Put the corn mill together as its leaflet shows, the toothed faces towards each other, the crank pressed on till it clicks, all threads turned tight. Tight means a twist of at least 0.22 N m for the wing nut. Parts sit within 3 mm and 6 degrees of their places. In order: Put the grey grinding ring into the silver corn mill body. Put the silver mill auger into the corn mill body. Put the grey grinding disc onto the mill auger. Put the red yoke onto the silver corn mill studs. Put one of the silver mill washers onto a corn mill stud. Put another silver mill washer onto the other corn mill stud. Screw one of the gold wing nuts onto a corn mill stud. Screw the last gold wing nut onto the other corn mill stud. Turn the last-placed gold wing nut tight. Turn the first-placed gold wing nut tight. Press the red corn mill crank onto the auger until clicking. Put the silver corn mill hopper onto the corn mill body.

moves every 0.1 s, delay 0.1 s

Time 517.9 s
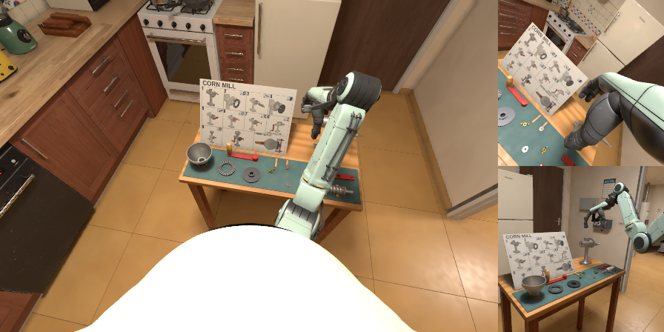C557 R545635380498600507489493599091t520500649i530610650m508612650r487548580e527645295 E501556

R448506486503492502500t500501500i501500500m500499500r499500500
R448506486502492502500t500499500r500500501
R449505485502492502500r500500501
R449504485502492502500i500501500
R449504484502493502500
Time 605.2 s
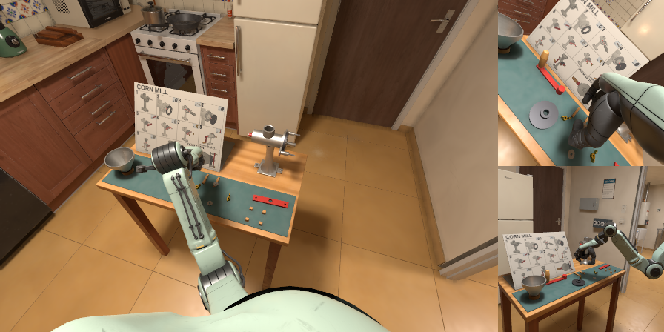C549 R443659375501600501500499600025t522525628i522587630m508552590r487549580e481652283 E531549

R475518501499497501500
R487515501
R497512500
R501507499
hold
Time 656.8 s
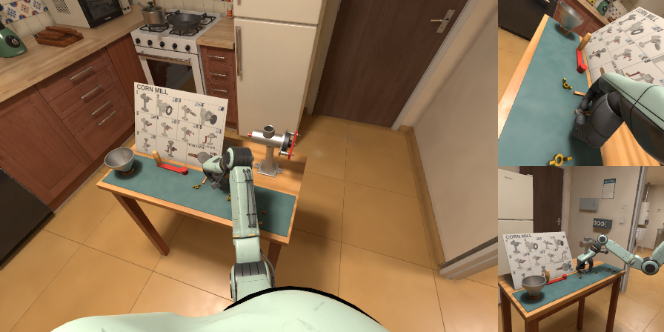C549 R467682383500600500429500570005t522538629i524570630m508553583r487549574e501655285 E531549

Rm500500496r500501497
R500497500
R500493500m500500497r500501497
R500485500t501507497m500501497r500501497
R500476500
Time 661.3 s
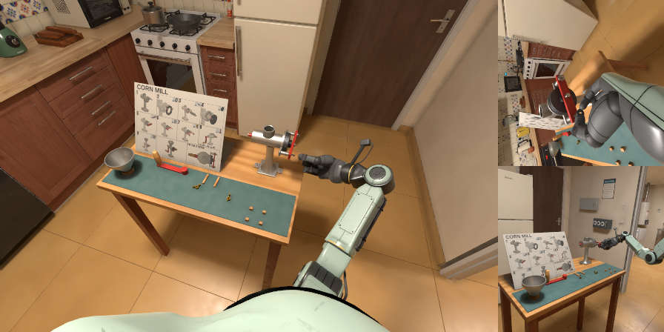C549 R543643384404495527514576563005t522538629i524570631m508554576r486551567e541651281 E531549

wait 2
R498500500
R496500501500500501500
R495500502
R495501502499500501500
R496501501
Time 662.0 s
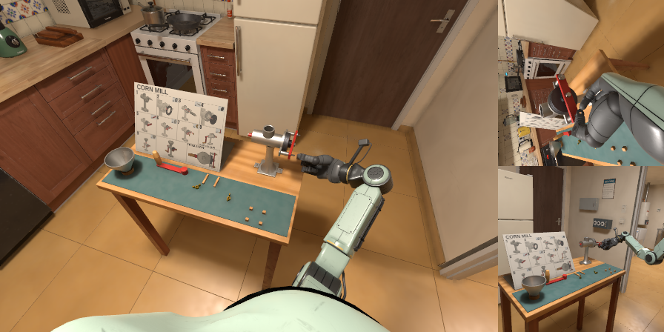C549 R541643384404494527513576563005t522538629i524570631m508554576r486551567e540651281 E531549

R496500501
R496499501
R497500501
R497500501
R496500502
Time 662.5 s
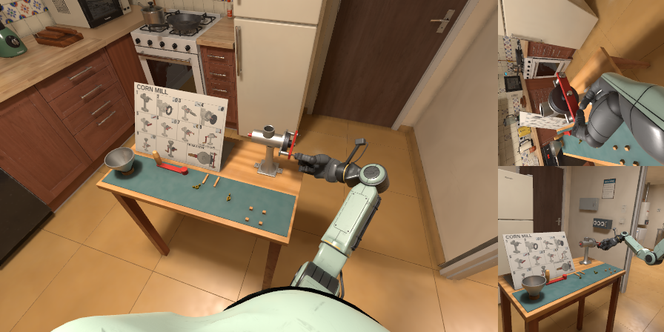C549 R539643385404494527513577563005t522538629i524570631m508554576r486551567e539651281 E531549

R495500502
R495500501
R496500501
R498500501
R499500501
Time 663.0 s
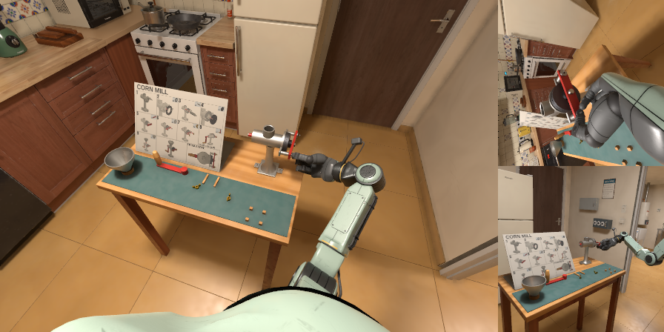C549 R537643386404494527513577563005t522538629i524569631m508554576r486551567e538652281 E531549

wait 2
Rt501505498i501496498
Rt500501499i500499499
Rt500499500i500501500
hold
R499500500t500499500i500502500
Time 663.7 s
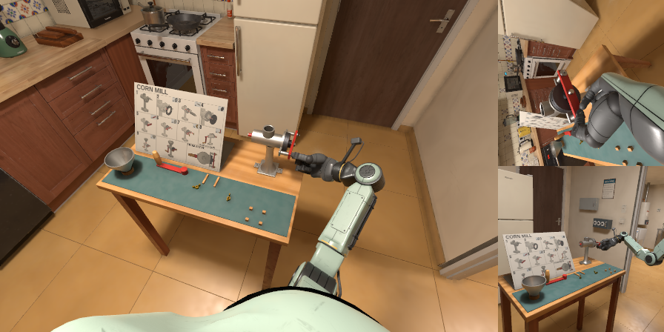C549 R537643386404494528513577563006t522537629i524569630m508554576r486551567e538652281 E531549

Rt500498500
Rt500496500i499505501
Rt500494501i498512501m500499505r500499504
Rt500495500i498514501m500498508r500499506
Rt500498500i498512500m500498509r501499506
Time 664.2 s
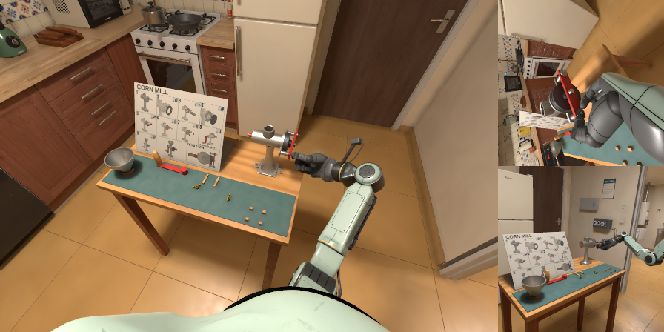C549 R537643386404494528513577563014t522531629i523577630m508553579r486551570e538652281 E531549

Rt500501499i499508500m500500507r501499506
Ri500499500m500501505r500499506
Ri500496500m500501504r500499505
Rt500501500i500495500r500499503
Ri500497500
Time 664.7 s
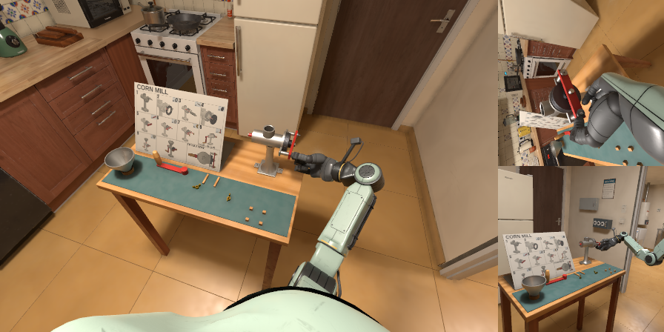C549 R536644386404494527513577563017t522531628i523582630m508552589r486549579e538652281 E531549

hold
hold
hold
hold
hold
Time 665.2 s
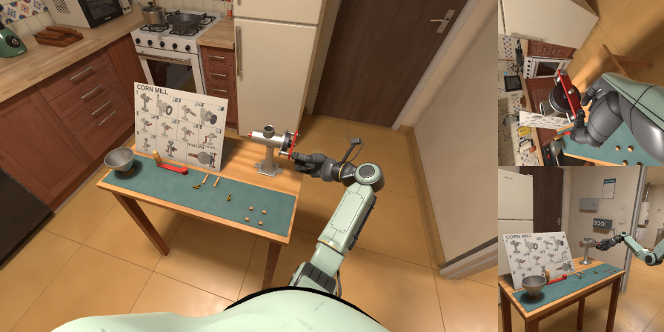C549 R536644386404494527513577563015t522532629i523580631m508553589r487548580e538652281 E531549

hold
hold
hold
hold
hold
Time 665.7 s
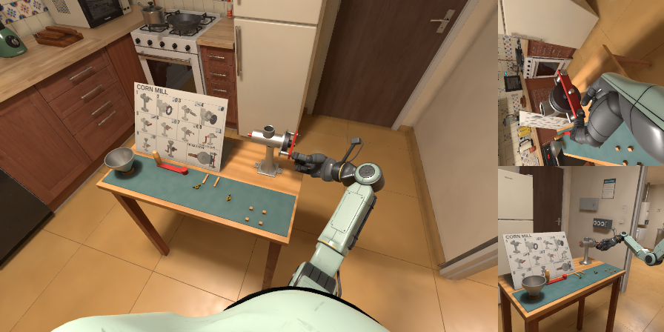C549 R536643386404494527513577563015t522532629i523580631m508553589r487548580e538652281 E531549

hold
hold
hold
hold
R507500497t500499500i500499500
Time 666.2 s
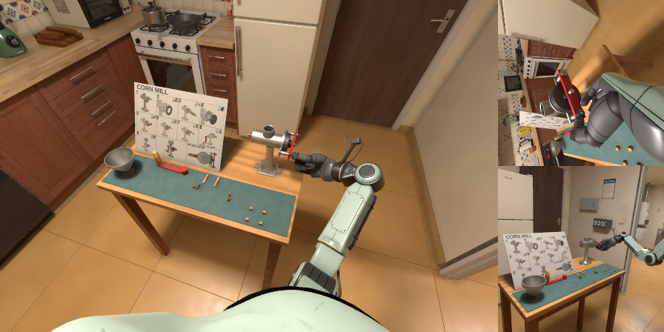C549 R536644386404494527513577563015t522532629i523580631m508553589r487548580e538652281 E531549

R515500494
R521501489501498498500t500502499i500497499m500500499r500500499
R520503485503496495500t500501500i500499500m499500500r500501500
R507505482506494491500t500501500i500501500r500500501
R492507481508491488500i500501500m500500501r500500501
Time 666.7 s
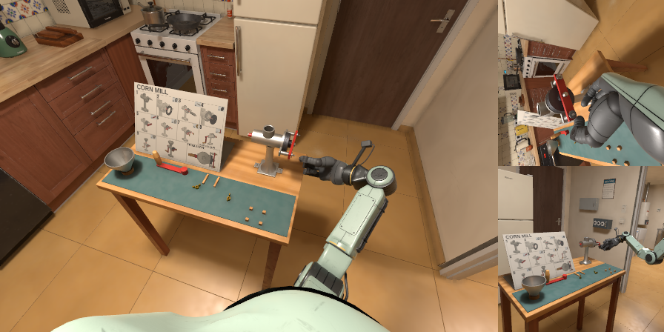C549 R545645380403498524515574566013t522533628i523579630m508552589r487549579e542651280 E531549

R485508482508490487500
R484507484509490487500
R484507485509490487500
R484507486508490488500
R483506487508489488500
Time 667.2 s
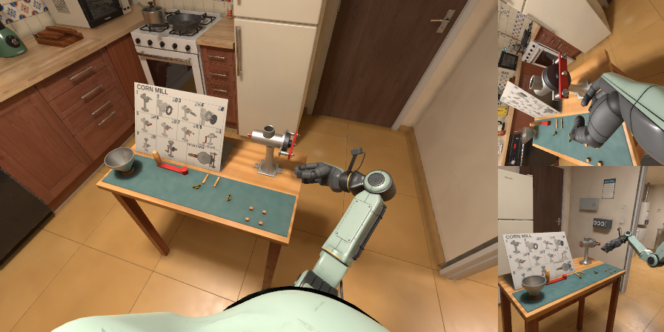C549 R537650370402521507518557580014t522533628i523579630m508552590r487548580e537655276 E531549

R483506488509489488500
R483505490509489488500
R483505491508489488500
R483504492508488488500
R483504493509488489500
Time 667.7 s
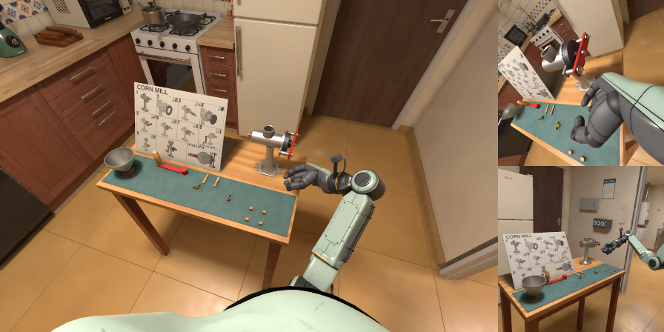C549 R527654363410543492511539591014t522533628i523579630m508552590r487548580e532657274 E531549

R482504494509489489500
R481505495508489489500
R481504496508488489500
R482504497508488489500
R481504498508488489500
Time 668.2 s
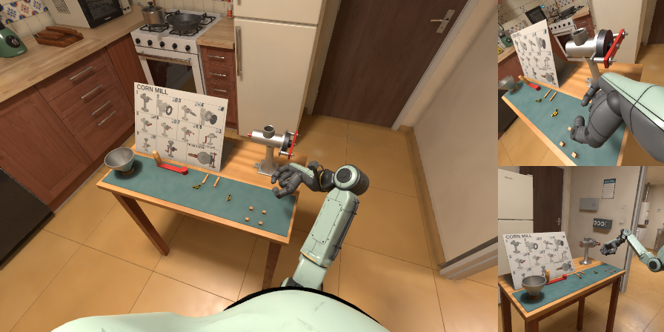C549 R518657360425564483496522597014t522533628i523579630m508552590r487548580e527658274 E531549

R481503498509488489500
R481503499509488490500
R480503500508487490500
R480504501508487490500
R480503502508488490500
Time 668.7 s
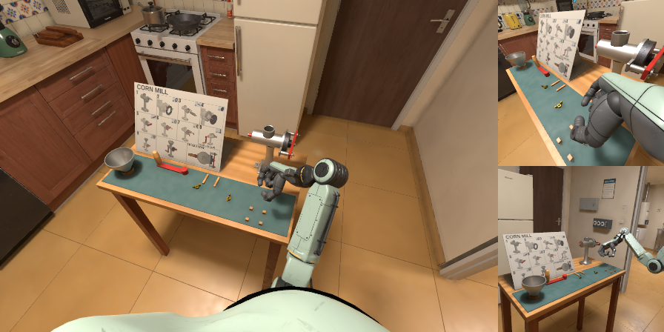C549 R508660359445581479476509597014t522533628i523579630m508552590r487548580e522659275 E531549

R480503502508488490500
R480503502508487490500
R480502503508487490500
R480502504509487491500
R479503504509487491500
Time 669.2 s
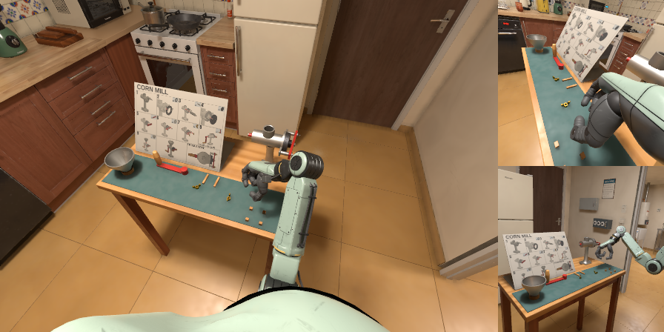C549 R498662361468593482453501588014t522533628i523579630m508552590r487548580e516658278 E531549

R479503504508487491500
R479503505508487491500
R480503506508487491500
R480503506508487491500
R480503506508487491500
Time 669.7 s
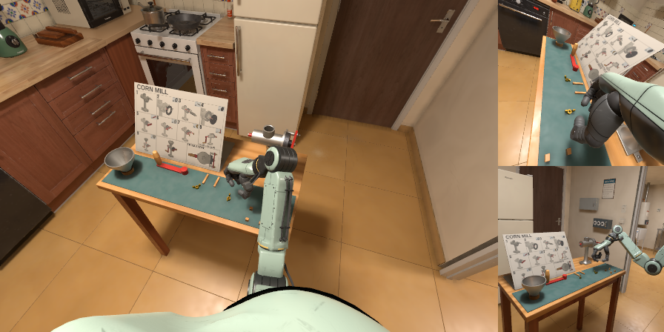C549 R487665364489599491432499573014t522533628i523579630m508552590r487548580e510658280 E531549

R483504505507489493500
R487507504505492495500
R494510502503495497500
R498511501
R500507500
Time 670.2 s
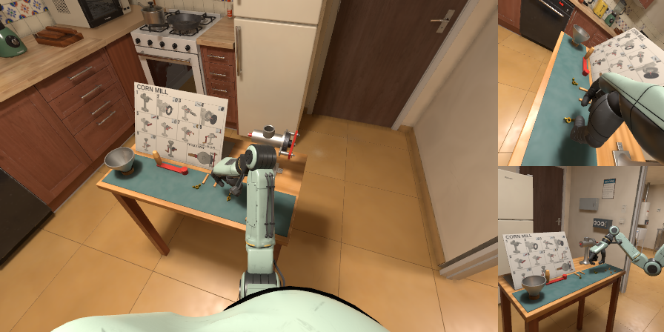C549 R481669366500600500421500561014t522533628i523579630m508552590r487548580e507658280 E531549

hold
hold
R500500500
hold
hold
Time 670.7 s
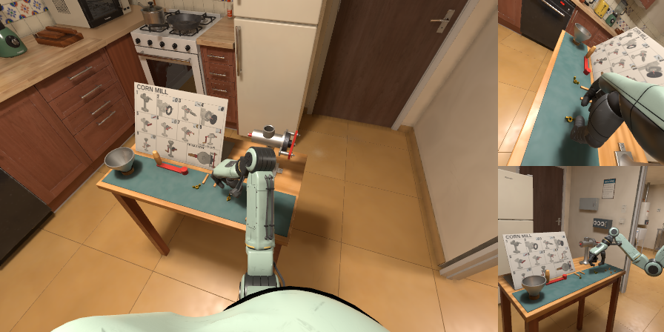C549 R480670367500600500421500561014t522533628i523579630m508552590r487548580e507658279 E531549

hold
hold
hold
hold
hold
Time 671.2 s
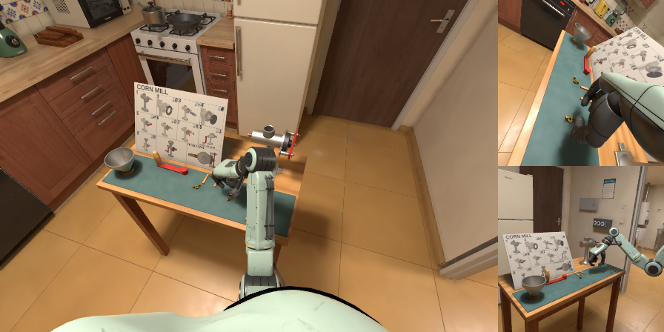C549 R480670367500600500421500561014t522533628i523579630m508552590r487548580e507658279 E531549

hold
hold
hold
hold
R500507500
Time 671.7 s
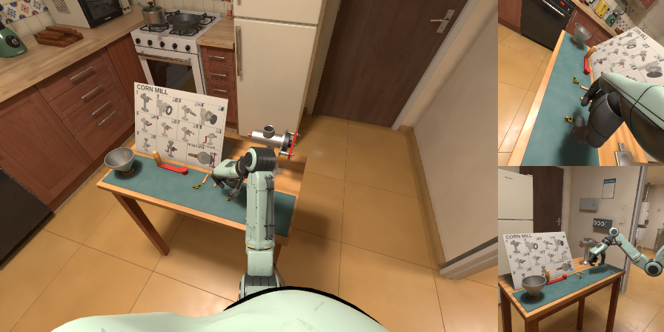C549 R480670367500600500421500561014t522533628i523579630m508552590r487548580e507658279 E531549

R500514500
R500522500
R501526500
R501523500
R500517499
